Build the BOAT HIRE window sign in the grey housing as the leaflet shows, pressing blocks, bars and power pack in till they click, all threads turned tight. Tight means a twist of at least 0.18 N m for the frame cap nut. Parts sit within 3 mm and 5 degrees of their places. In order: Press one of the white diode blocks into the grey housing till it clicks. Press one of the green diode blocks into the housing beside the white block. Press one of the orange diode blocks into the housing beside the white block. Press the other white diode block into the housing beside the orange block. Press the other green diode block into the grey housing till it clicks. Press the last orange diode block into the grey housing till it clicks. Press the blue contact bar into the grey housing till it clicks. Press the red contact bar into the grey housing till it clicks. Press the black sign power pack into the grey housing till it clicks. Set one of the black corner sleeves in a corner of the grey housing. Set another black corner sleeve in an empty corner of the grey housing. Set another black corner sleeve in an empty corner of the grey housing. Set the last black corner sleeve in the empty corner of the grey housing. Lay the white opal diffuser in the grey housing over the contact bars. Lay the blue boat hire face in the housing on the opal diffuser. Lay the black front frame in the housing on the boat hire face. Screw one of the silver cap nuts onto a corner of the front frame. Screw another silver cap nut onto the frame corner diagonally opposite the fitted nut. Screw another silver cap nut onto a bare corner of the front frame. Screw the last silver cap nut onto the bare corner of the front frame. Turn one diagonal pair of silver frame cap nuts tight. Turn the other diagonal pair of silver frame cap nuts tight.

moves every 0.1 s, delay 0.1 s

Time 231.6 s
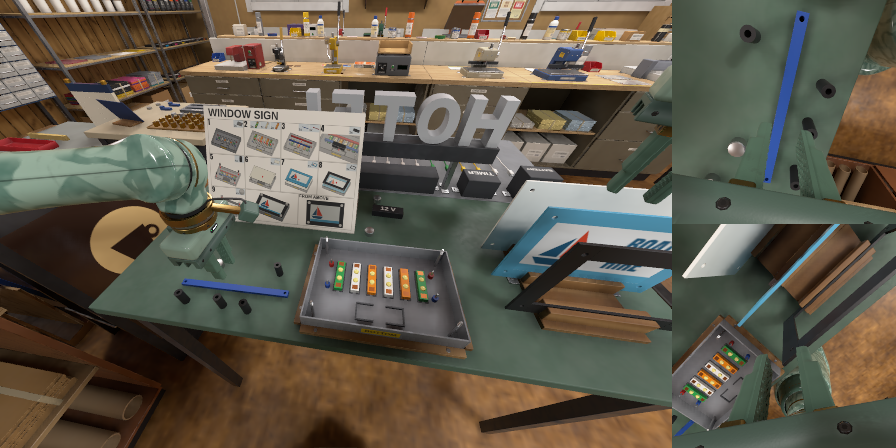C544 R596544309499600500577500437025e631513250 L447592313500600500486500401025e383531279 E500544

hold
L500500500
hold
hold
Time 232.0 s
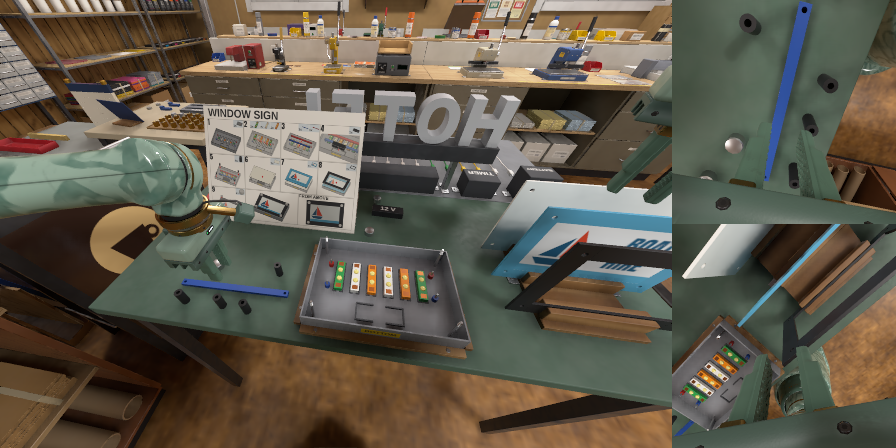C544 R596544309499600500577500437025e631513250 L446593313500600500487500401025e382531278 E500544

hold
L501512500
L501524501
L500531502
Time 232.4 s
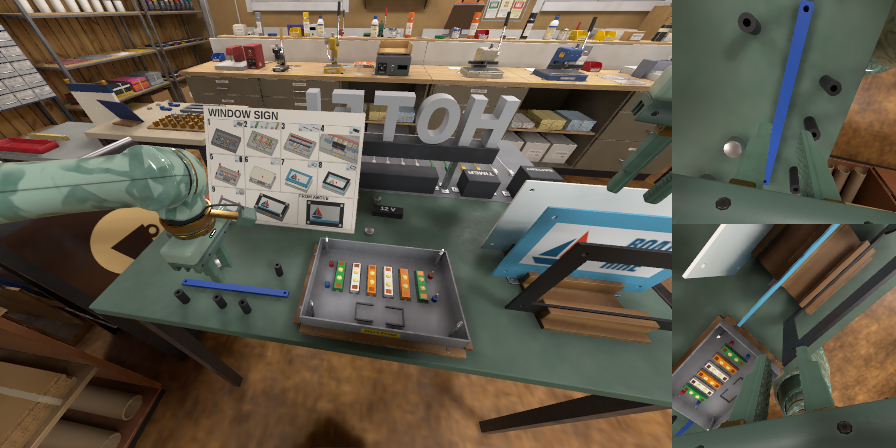C544 R596544309499600500577500437025e631513251 L446597313500600500487500401025e382532279 E500544

L500531501501499500500
L500527500
L500521499
L500512499e501503501
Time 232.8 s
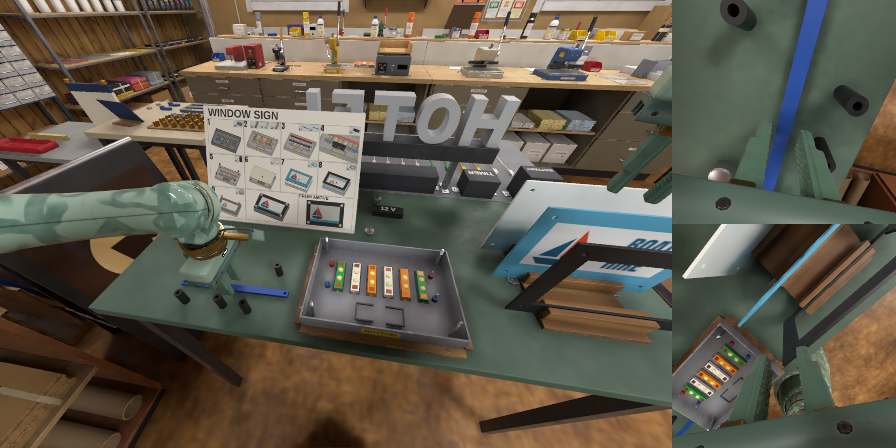C544 R596544309499600500577500437025e631513250 L446609314500600500488500401025e383539280 E500544

L500504500
hold
L500499499500500500475
hold
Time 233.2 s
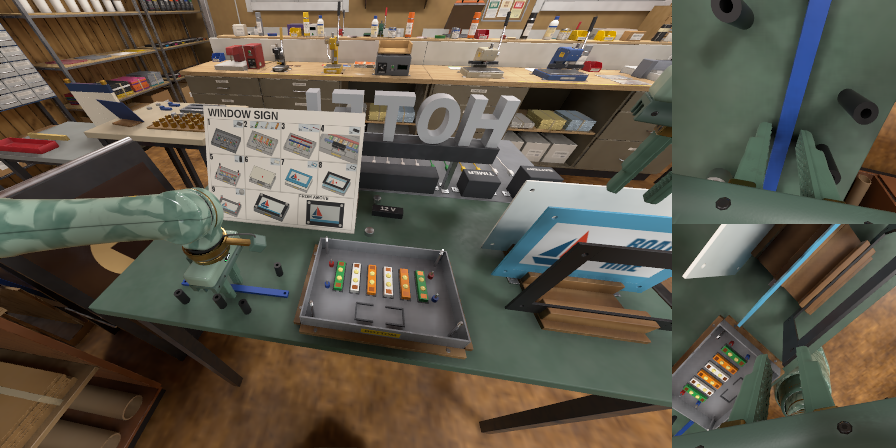C544 R596544309499600500577500437025e631513250 L446611314500600501488501401025e383540280 E500544

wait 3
L500500500
hold
hold
L500486500
L501470500
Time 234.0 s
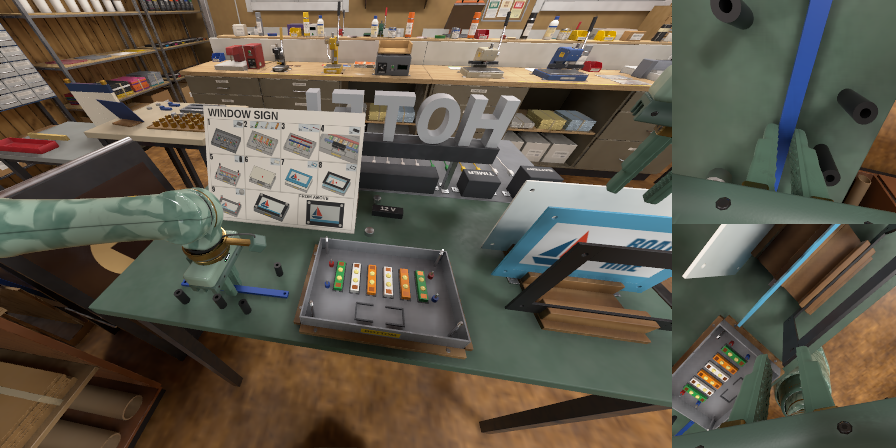C544 R596544309499600500577500437025e631513250 L446611314500600501488501401013e383540280 E500544

L505458500
L511455499
L527465498500501500500
L543479498
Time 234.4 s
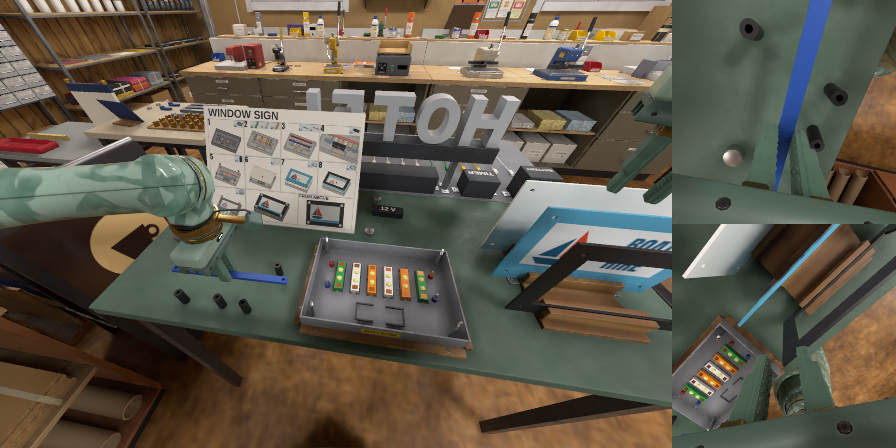C544 R596544309500600500577500437025e631513251 L449595314500600501488501401013e384532280 E500544

L552491498
L555497498499501499500
L556499497
L556499497
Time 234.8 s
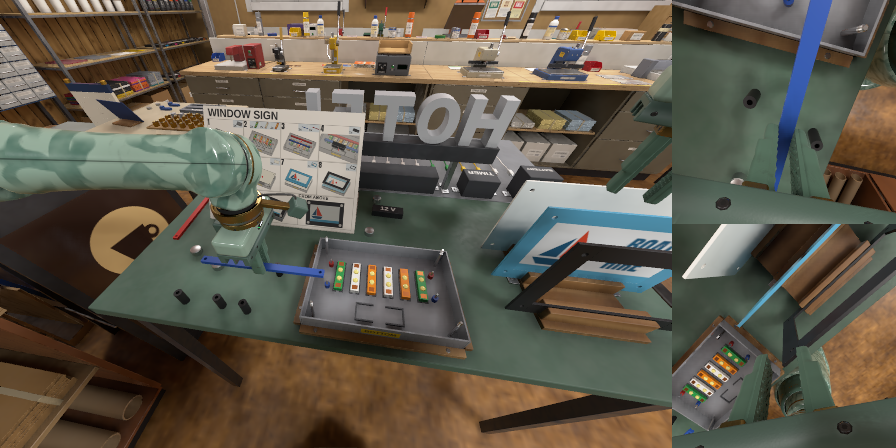C544 R596544309500600500577500437025e631513250 L469590313499600500487500401013e400526292 E500544

L556499497
L556500497
L555500497
L555500498500501499500
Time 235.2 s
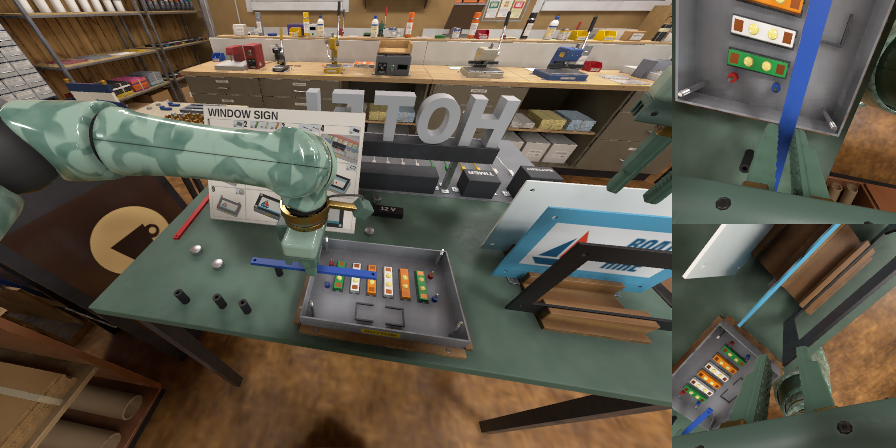C544 R596544309500600500577500437025e631513250 L493590312499600500487500401013e422523301 E500544

L555501498
L553505498
L542515498
L528524498
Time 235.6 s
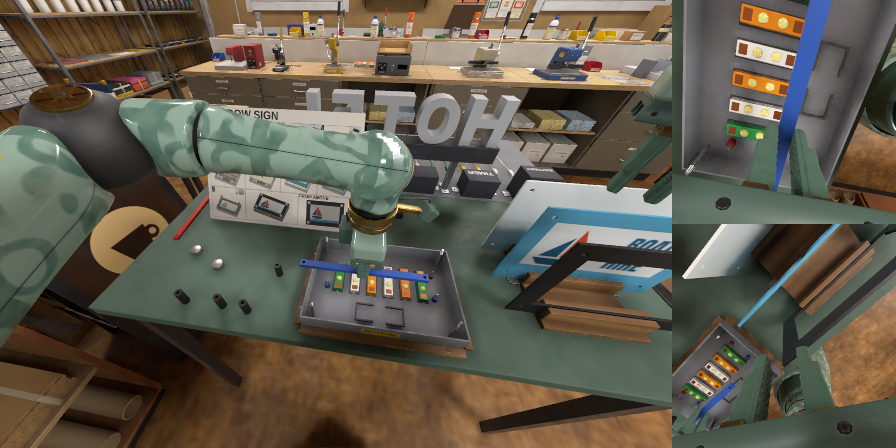C544 R596544309500600500577500437025e631513250 L517591311499600500486499401013e445524304 E500544

L514526499
L505523500
L501513500
hold
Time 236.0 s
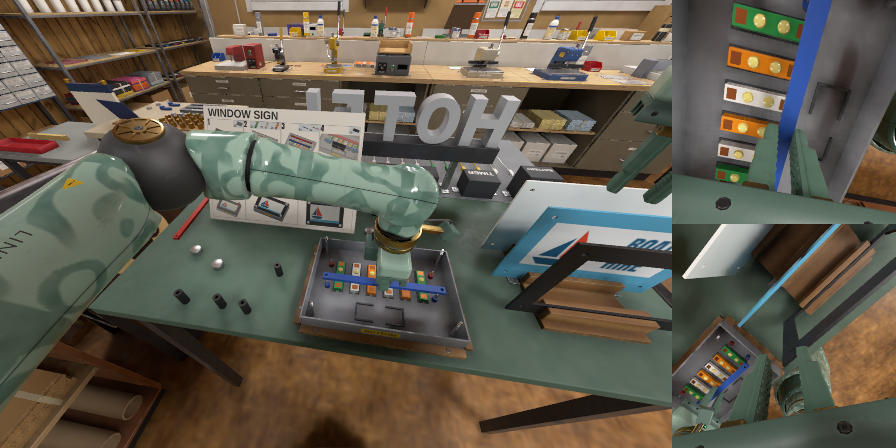C544 R596544309500600500577500437025e631513250 L525601310500600500486500401013e454532304 E500544

L499500500
hold
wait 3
L500503501
L500507502500500501500
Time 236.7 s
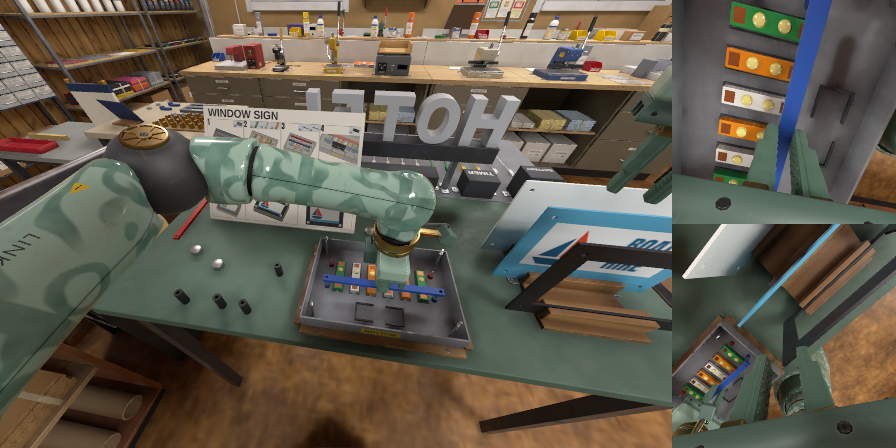C544 R596544309499600500577500437025e631513250 L525602310500600500486500401013e454533304 E500544

L500508501
L500507500
L500504500
hold
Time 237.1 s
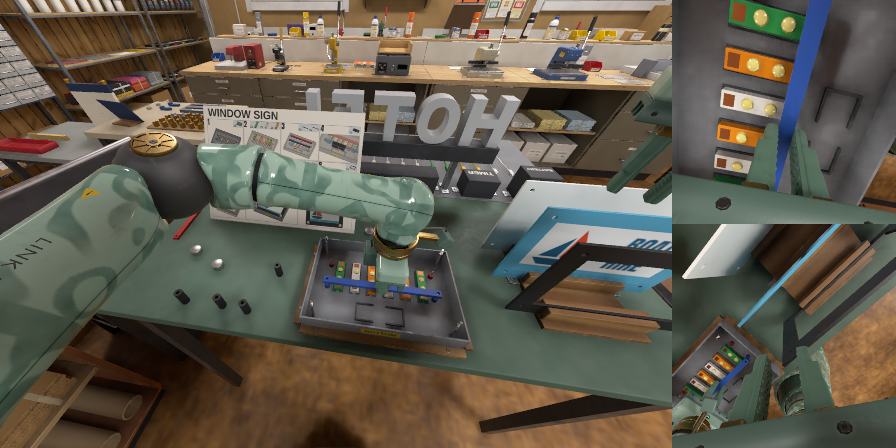C544 R596544309499600500577500437025e631513250 L525605311499600500486500401013e454535304 E500544

hold
L500502499
L500505499
L500507499
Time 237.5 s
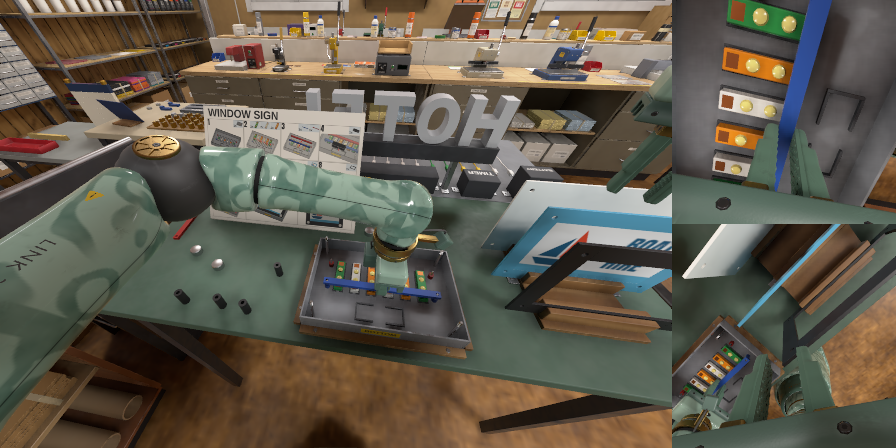C544 R596544309499600500577500437025e631513250 L525606311499600500486500401013e455535304 E500544

L500507500
L500509499
L499512499
hold
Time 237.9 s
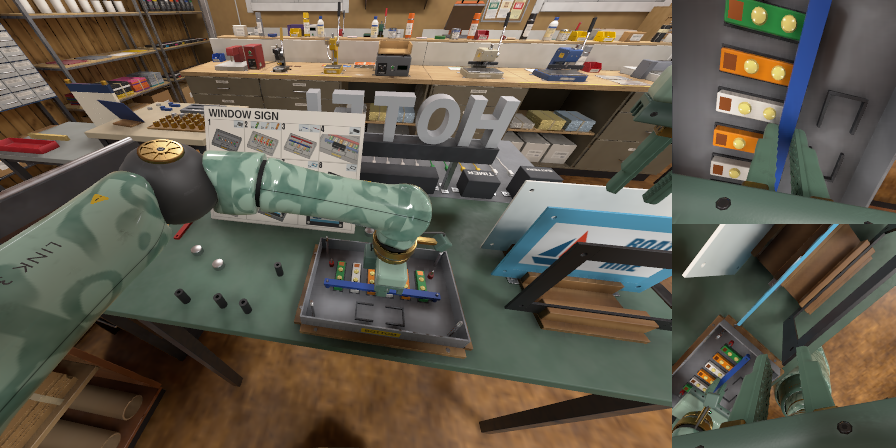C544 R596544309500600500577500437025e631513251 L525608312499600501486500401013e455537304 E500544

hold
L500506499
L500502499499500500510
L500501499
hold
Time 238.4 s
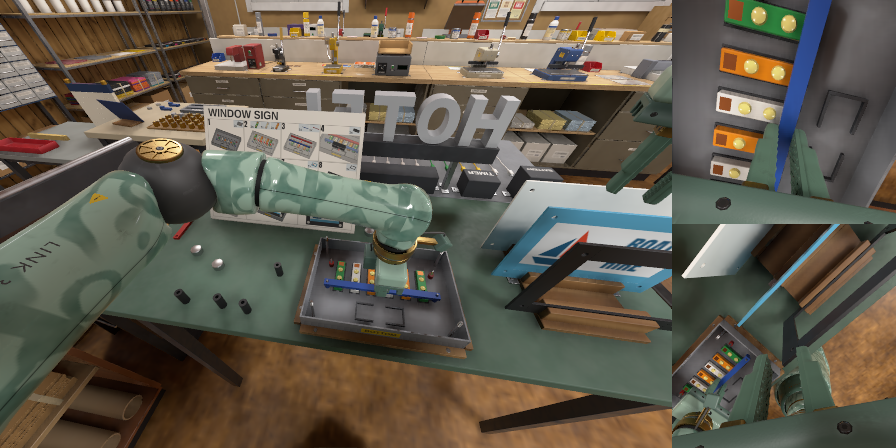C544 R596544309499600500577500437025e631513250 L525607311499600500486500401013e455536304 E500544

hold
hold
hold
L499485500
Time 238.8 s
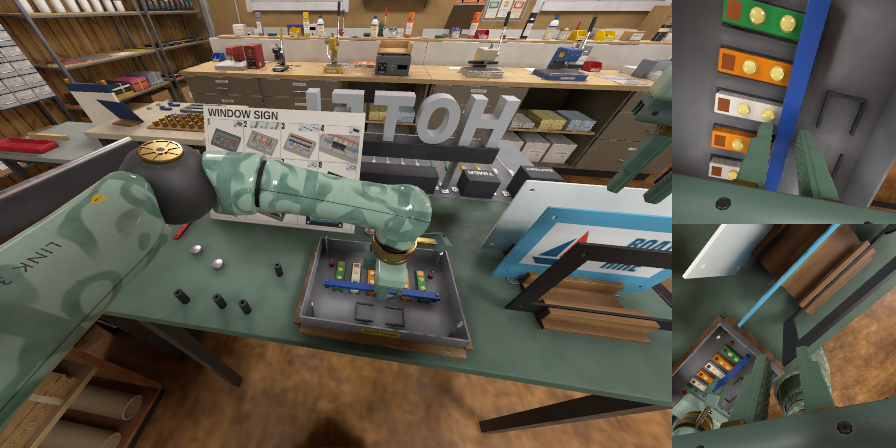C544 R596544309499600500577500437025e631513250 L525608311499600500486500401023e455537304 E500544

L498469501500500500511
L491461505501497499500
L481462510501494499500
L467475517502489498500
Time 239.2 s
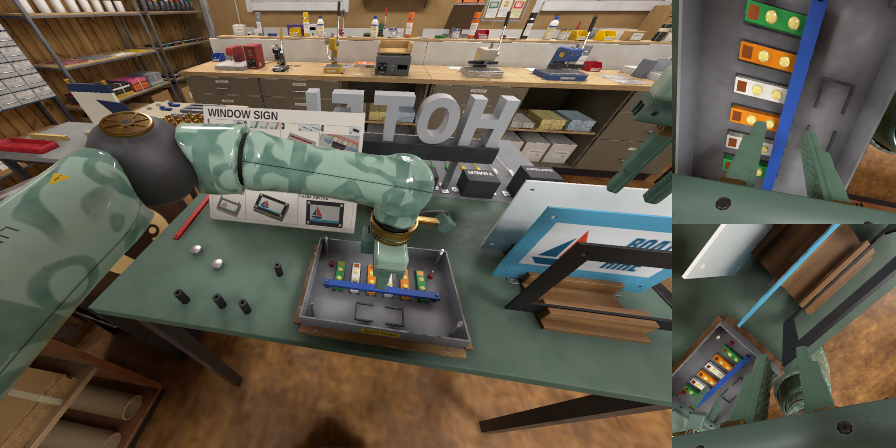C544 R596544309499600500577500437025e631513251 L522595313500600501489501401034e452530304 E500544

L456489523502483497500
L450496526502481497500
L449499527503482497500
L449500526503482497500
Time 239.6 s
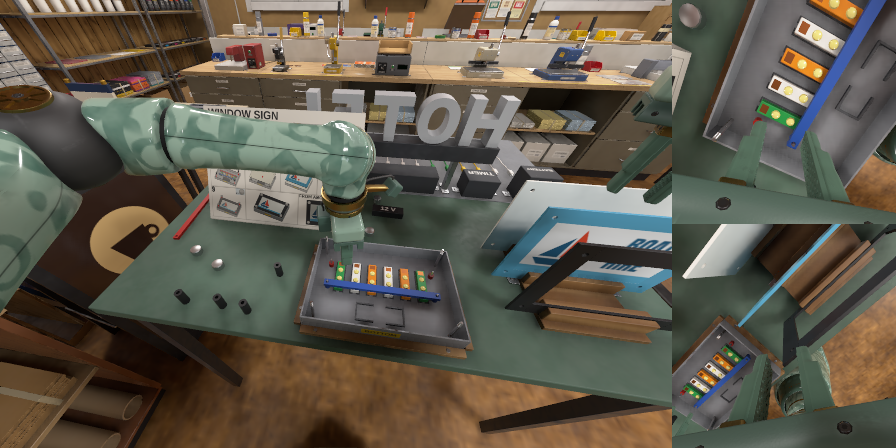C544 R596544309499600500577500437025e631513250 L504590323504600505513504401034e434524303 E500544

L449500526503481497500
L449500527503481497500
L449500527503482497500
L449500527502482497500
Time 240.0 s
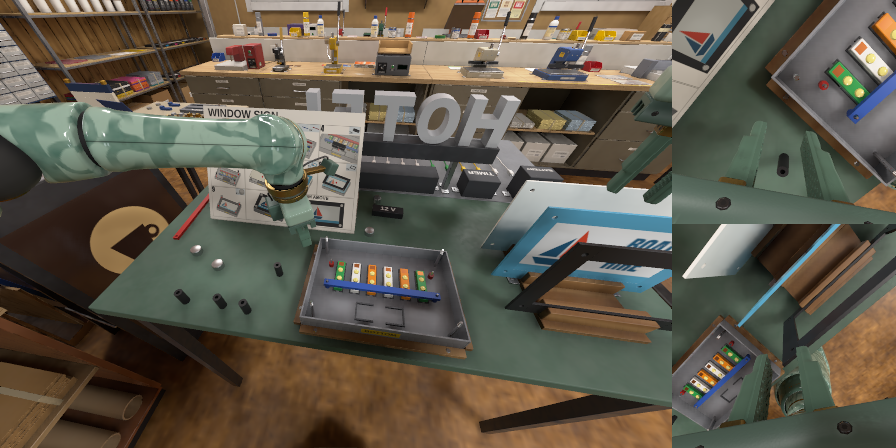C544 R596544309499600500577500437025e631513250 L481590335508599511541507409034e414525299 E500544

L449500526502482497500
L449500526503482497500e473502485
L448500527503482497500
L449499527503481497500
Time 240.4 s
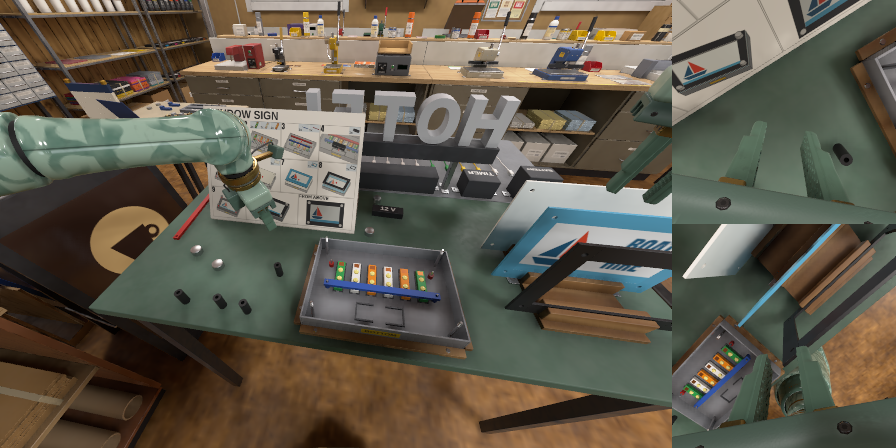C544 R596545309499600500577500437025e631513250 L459590347509598517564507423034e399527292 E500544

L449500526503481497500
L449500526503482498500
L448500526503482498500
L448499526503482497500
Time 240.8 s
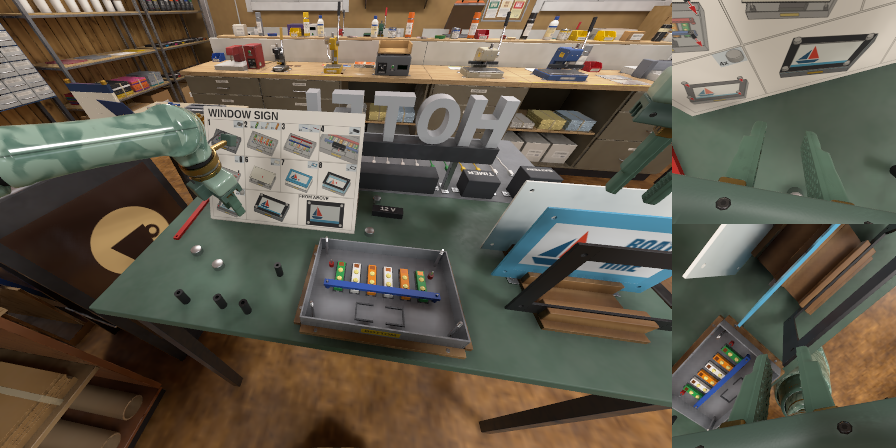C544 R596545309499600500577500437025e631513250 L437590359508597523583506445034e391530287 E500544

L448499527504482497500
L449500527504481497500e498503499
L450500526503481497500
L454500524503482497500
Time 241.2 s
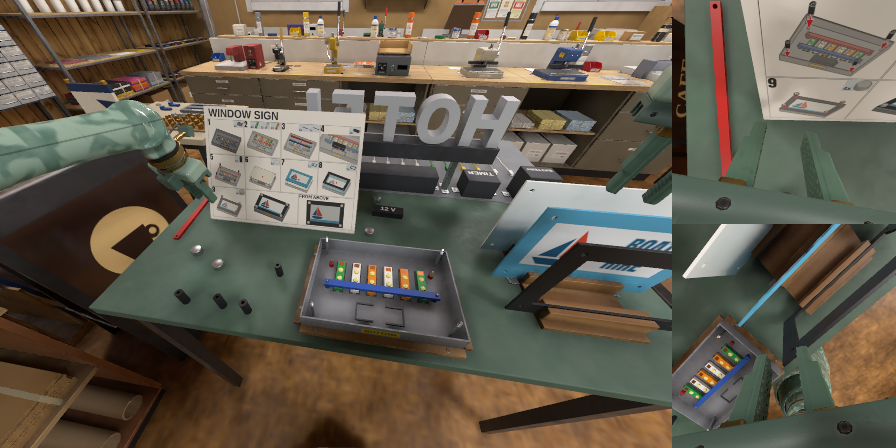C544 R596544309499600500577500437025e631513250 L414590371506595529595503470034e389532285 E500544

L459501521503484498500
L469505516502489499500
L480508511502494499500
L491506506
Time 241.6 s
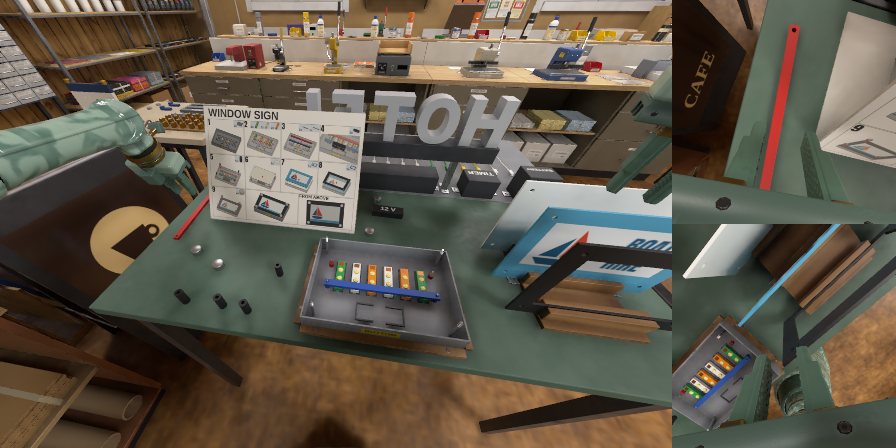C544 R596544309500600500577500437025e631513250 L398592379503594533600500490034e391535288 E500544

hold
hold
hold
hold
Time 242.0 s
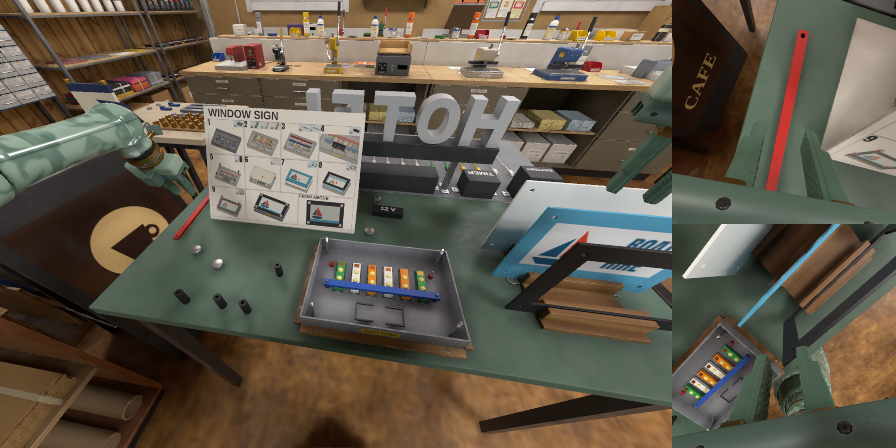C544 R596544309499600500577500437025e631513250 L397593380503594534600500491034e392537288 E500544

hold
L501511495500499500500
L502522490
L501529488
L501529489
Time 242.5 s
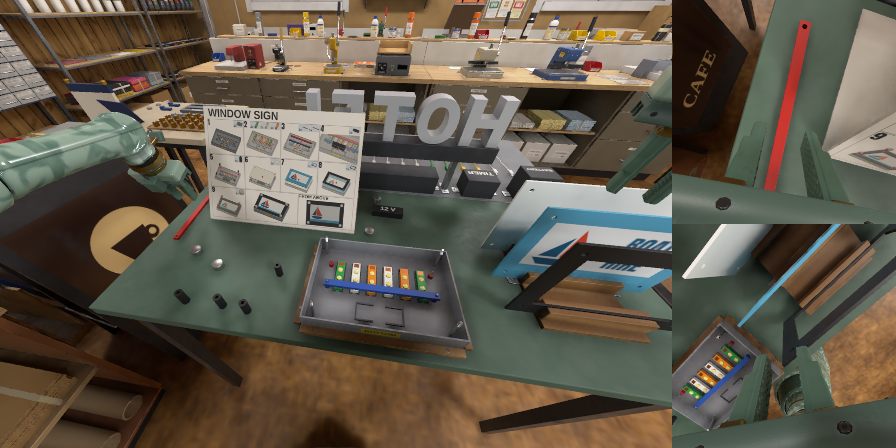C544 R596544309499600500577500437025e631513250 L397598378502594534600500492034e390538287 E500544

L501527492e497507497
L501522497e502505502
L501512499e502505502
hold
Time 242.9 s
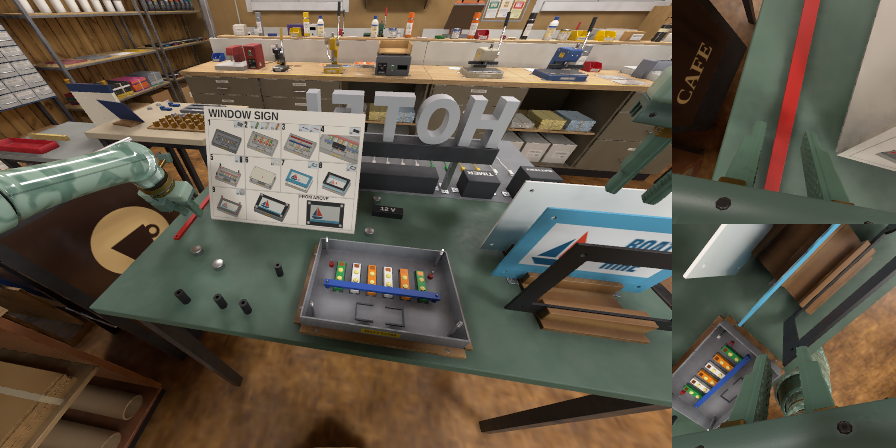C544 R596545309499600500577500437025e631513251 L397610375502594534600500492034e389542286 E500544

hold
L499500500500499500466
hold
hold
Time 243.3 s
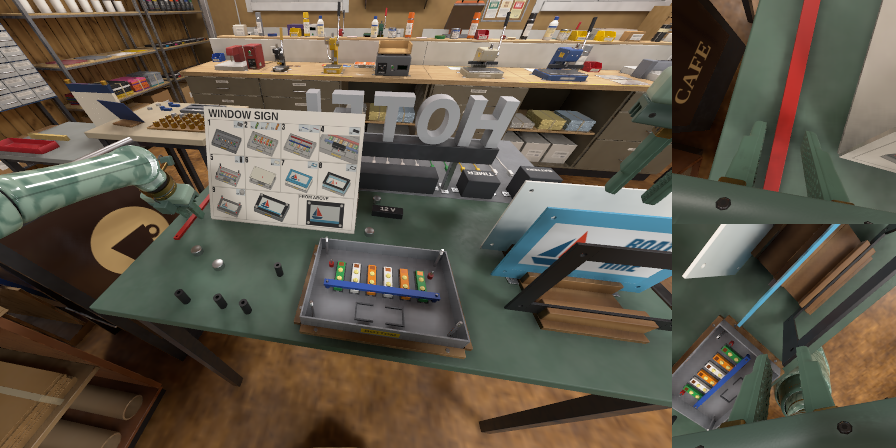C544 R596545309499600500577500437025e631513251 L397611375503594534600500493031e389543286 E500544

hold
hold
hold
L500485500
L500469499
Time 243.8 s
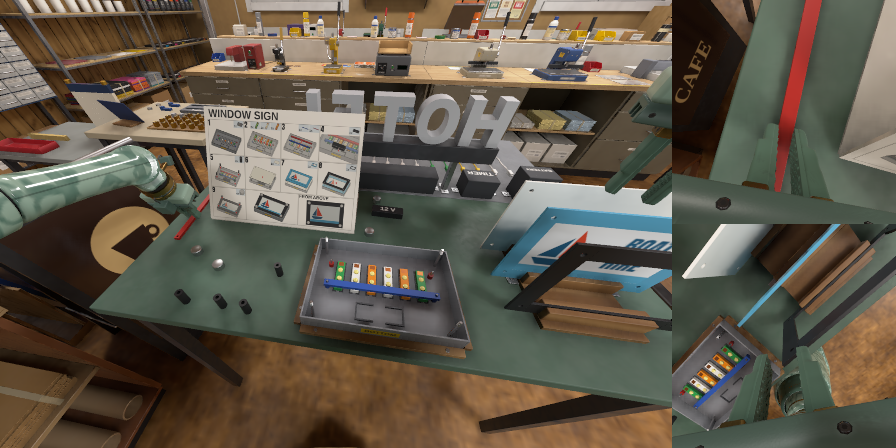C544 R596545309499600500577500437025e631513251 L397611375503594534600500493013e389543286 E500544

L500456493
L498454483
L495466467
L493482452
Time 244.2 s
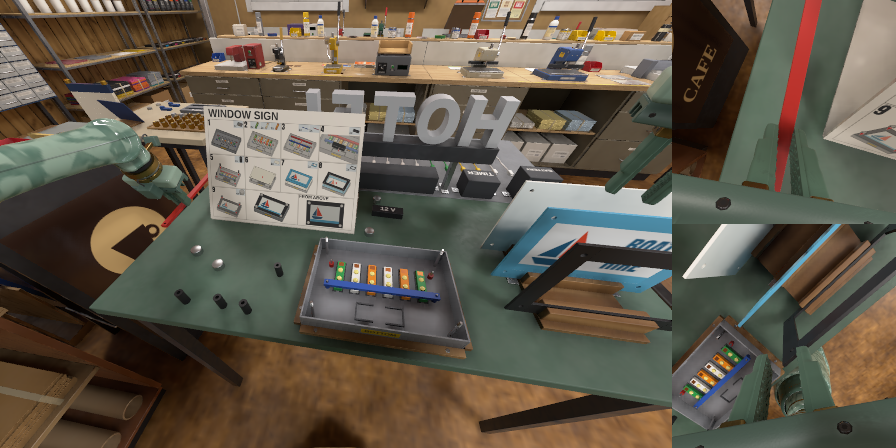C544 R596545309499600500577500437025e631513250 L397594372502594534600500493013e384536281 E500544

L492493443e467494452
L494497441e471499450
L503499442
L514500445499502500500
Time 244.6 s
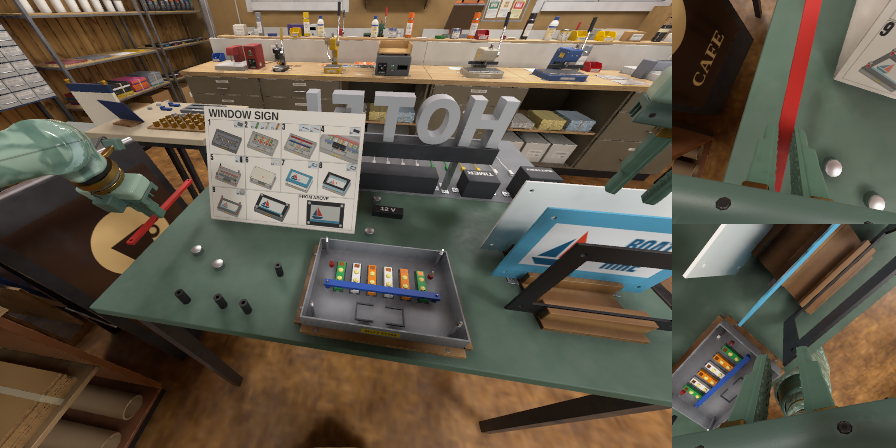C544 R596545309499600500577500437025e631513251 L394590349502594535600500493013e370533261 E500544

L529500454500509500500
L542500466500518500500
L553500478499524500500
L559500487499527499500
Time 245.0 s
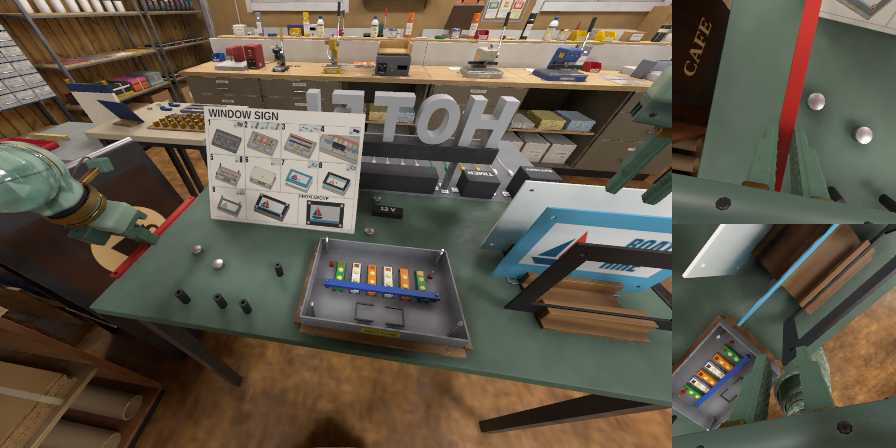C544 R596545309499600500577500437025e631513251 L405590330506594534598501480013e365536248 E500544

L562500493499526499500
L562500497500525499500e515489535
L562500499500523499500
L561499500500522499500
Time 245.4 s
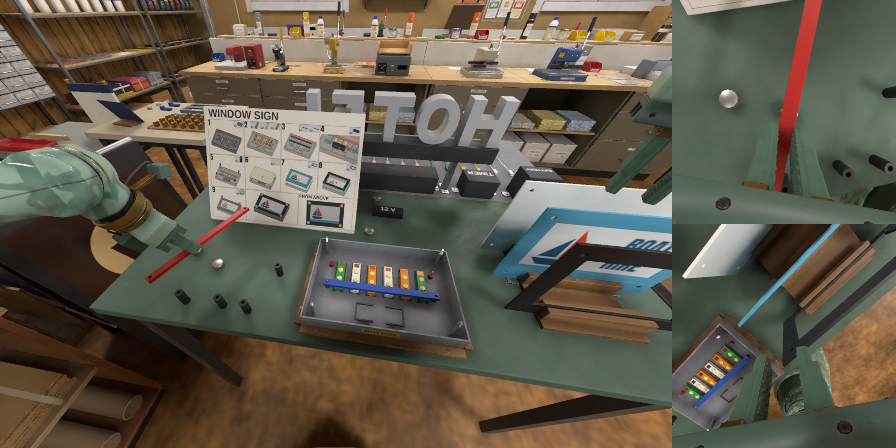C544 R596545309500600500577500437025e631513251 L431590326518594528583500445013e369533259 E500544

L561500500500523499500
L561499500500523499500
L561499500500522499500
L561499500500522500500
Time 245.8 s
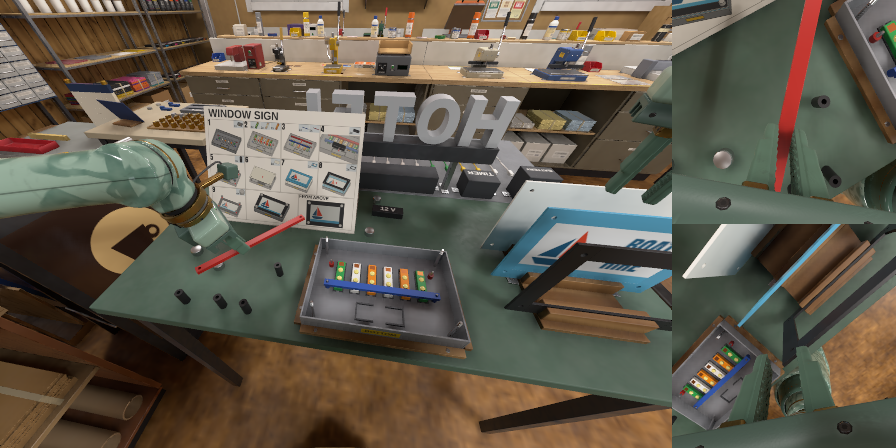C544 R596545309500600500577500437025e631513251 L457590326527594520560500420013e381530276 E500544

L560500500500522500500
L560500500501522499500e545499533
L560499500501522499500
L560499500500522499500
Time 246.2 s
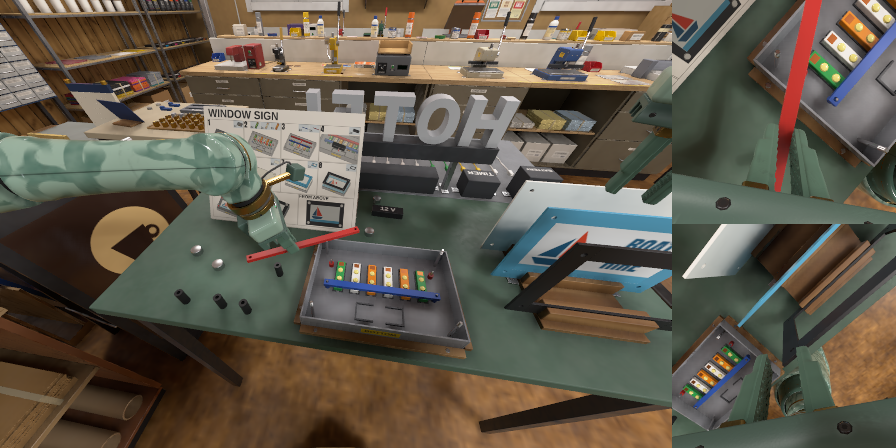C544 R596545309500600500577500437025e631513251 L483590326531594510531500405013e398530292 E500544

L560500500500523499500
L557503500500522499500
L547513499500518499500
L534523499501513499500
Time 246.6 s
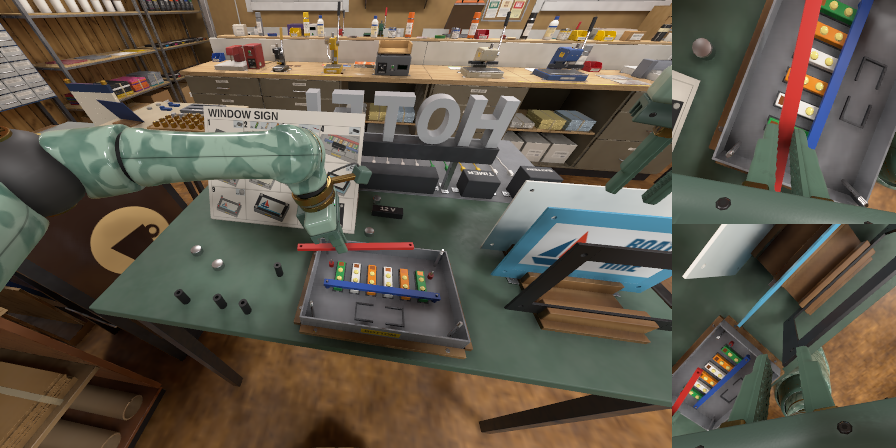C544 R596545309500600500577500437025e631513250 L508590326533594499498500400013e421533302 E500544

L519526500501507499500
L508523500
L502514500
hold
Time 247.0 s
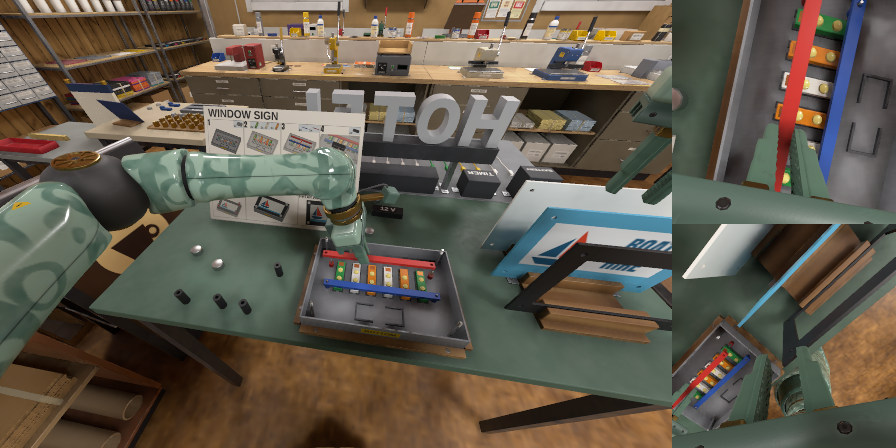C544 R596545309500600500577500437025e631513250 L518601326534594495485500401013e431541305 E500544

hold
hold
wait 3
L503501499
L505504500
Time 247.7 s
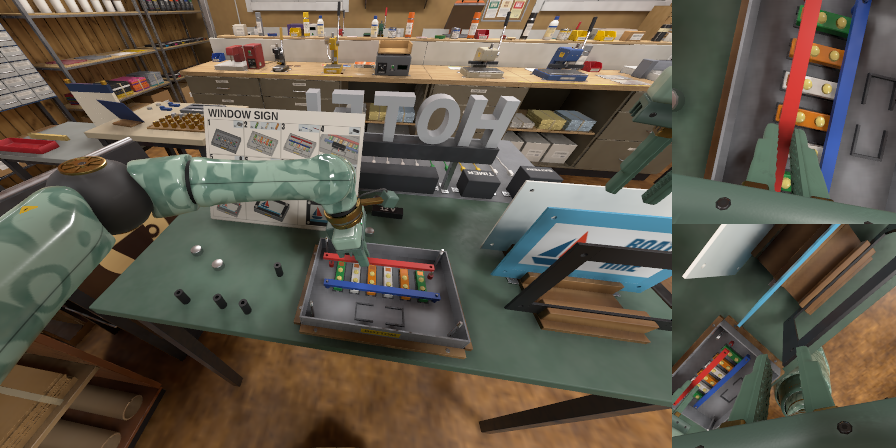C544 R596545309499600500577500437025e631513251 L518602326534594495485500401013e431542305 E500544

L506505500499500500500
L505505500
L503506499
L501506499
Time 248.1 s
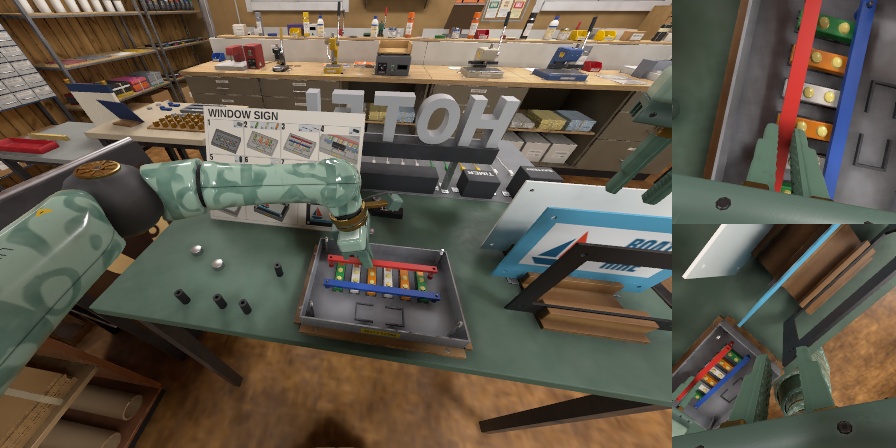C544 R596545309499600500577500437025e631513250 L521604326534594494485499401013e433543305 E500544

hold
hold
hold
L499502500
L499505500
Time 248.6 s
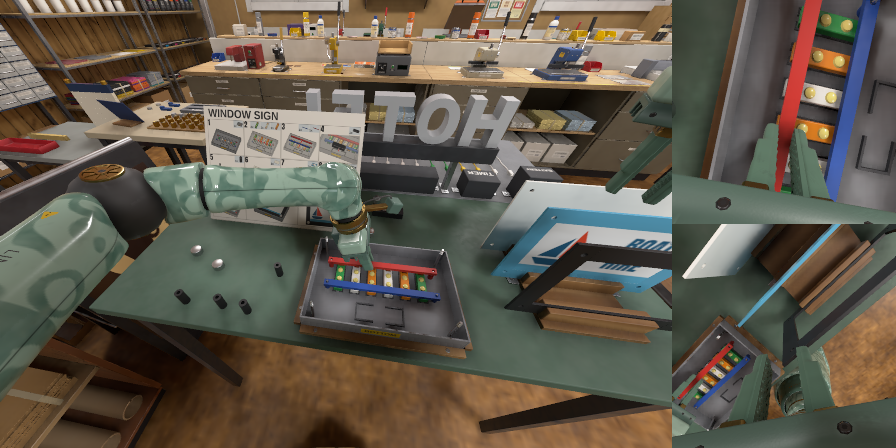C544 R596545309499600500577500437025e631513250 L521606326534594494485499401013e434545305 E500544

L500507499
L500507499
L500509499
L500512499
